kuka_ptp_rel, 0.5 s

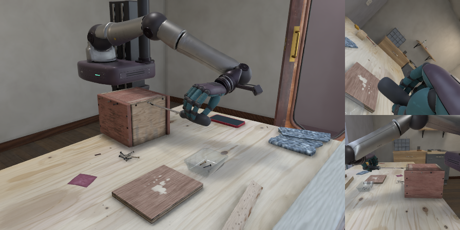R joints -88 81 28 39 88 -106 -64, 190 619 153, 56 -21 -81, 82 -4 58, 23, tips 15 27 124, 21 64 125, 4 65 125, -13 61 121, -28 61 109. Torso joints 742. Camera 825 1052 422, -73 -60 -32, -64 77 0

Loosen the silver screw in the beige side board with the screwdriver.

PTP_REL {A1 0.33, A2 -0.56, A3 0.16, A4 1.41, A5 0.13, A6 -0.06, A7 0.82}
GRIP(8.1)
